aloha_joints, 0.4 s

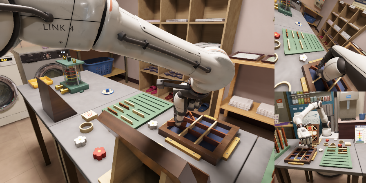R joints 18 26 86 28 65 -98, 712 -60 64, 2 9 -100, 76 64 7, 0, tips 21 56 176, 24 77 178, 9 64 89, -14 60 80, -31 60 73. Torso joints 303. Base. Camera 237 -324 416, 64 65 -40, 71 -71 -2
[0.320, 0.460, 1.499, 0.484, 1.129, -1.705, 0.00, 0.021, 0.056, 0.176, 0.024, 0.077, 0.178, 0.009, 0.064, 0.089, -0.014, 0.060, 0.080, -0.031, 0.060, 0.073, 0.303, 0.000, 0.000, 0.000]

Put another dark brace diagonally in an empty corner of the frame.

[0.318, 0.459, 1.505, 0.486, 1.121, -1.703, 0.00, 0.022, 0.064, 0.174, 0.024, 0.069, 0.175, 0.009, 0.064, 0.089, -0.014, 0.060, 0.080, -0.030, 0.059, 0.073, 0.303, 0.000, 0.000, 0.000]
